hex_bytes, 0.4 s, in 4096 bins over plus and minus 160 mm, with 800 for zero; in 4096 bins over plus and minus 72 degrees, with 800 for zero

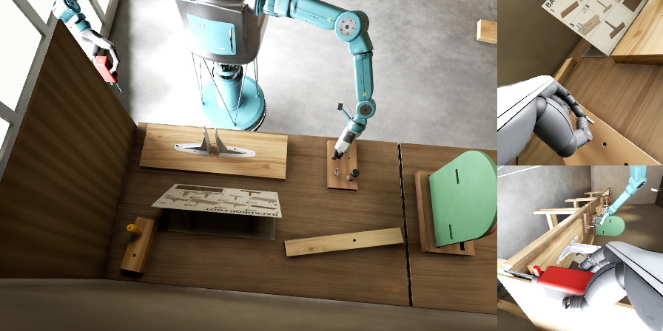R -526 1032 750, -5 72 -69, 100 -2 -8, 36, tips 16 19 124, 21 70 125, 4 71 125. L 356 1204 477, -4 100 -8, 44 9 89, 0, tips 18 -37 106, 19 -54 108, 7 -44 64. Base. Camera 1294, 1 94 33, 100 -1 0

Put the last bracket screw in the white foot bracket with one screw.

800800800800800800C828008008008008008008008008009D85EB5C7984810703FFF8008008008008008008007F07F4800800800
